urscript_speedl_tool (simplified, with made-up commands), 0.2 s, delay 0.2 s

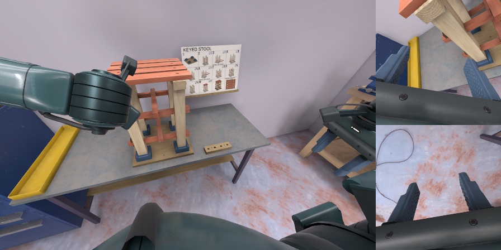R 369 281 190, 0 100 0, -2 0 100, 61. L -205 188 297, -46 50 73, 69 72 -7, 82. Base. Head -15 41. Camera 630, 0 65 76, 100 0 0

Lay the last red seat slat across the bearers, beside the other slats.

right: speedl(in_tool([0.000, 0.000, 0.000, 0.00, 0.00, 0.00]), a=5)
right: rq_move(115)
left: speedl(in_tool([-0.220, -0.119, -0.015, -0.42, -0.61, -0.96]), a=5)
left: rq_move(0)
set_base([0.000, 0.000, 0.00])
set_head([0.00, 0.00])
